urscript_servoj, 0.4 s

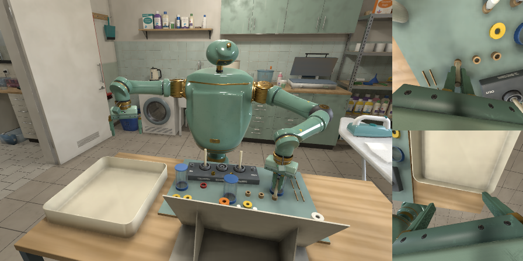R joints 103 73 -86 109 138 -124 55, 424 -385 1092, 1 0 -100, 41 -91 1, 110. L joints 82 54 -86 99 112 -101 51, 485 299 940, 0 0 -100, -42 -91 -1, 11. Torso joints 352. Base. Camera 1211 116 1479, -90 -19 -40, -21 98 0
servoj([1.8040, 1.2724, -1.4940, 1.9071, 2.4102, -2.1566, 0.9685]) # right
rq_move(0) # right
servoj([1.4321, 0.9474, -1.4944, 1.7200, 1.9512, -1.7692, 0.8932]) # left
rq_move(229) # left
set_torso([0.352])
set_base([0.000, 0.000, 0.0000])

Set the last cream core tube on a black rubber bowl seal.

servoj([1.4943, 0.9586, -1.4924, 1.7454, 2.0263, -1.8349, 0.9335]) # left
rq_move(239) # left
set_base([0.000, 0.000, -0.0002])
